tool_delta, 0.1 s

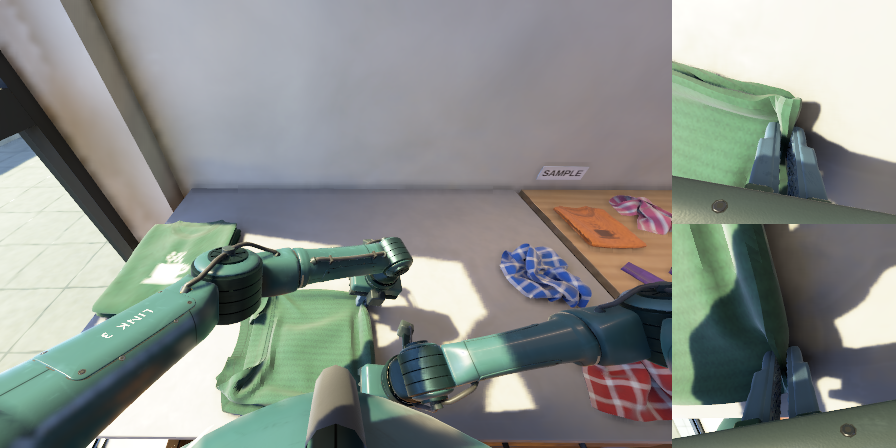R 76 583 160, -22 97 14, 98 22 0, 8. L 68 581 362, -21 97 13, 98 21 1, 8. Base. Head 0 41. Camera 1404, 0 66 75, 100 0 0

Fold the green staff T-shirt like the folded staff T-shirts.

R499499500499500500497 L500499500500500500497 B500500500 E500500
